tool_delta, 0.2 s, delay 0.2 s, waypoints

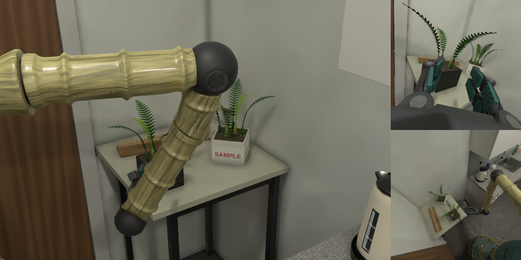R -147 735 1208, 18 -1 98, 98 1 -18, 60. Base. Camera 893, -1 44 90, 100 3 0

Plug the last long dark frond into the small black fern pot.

done
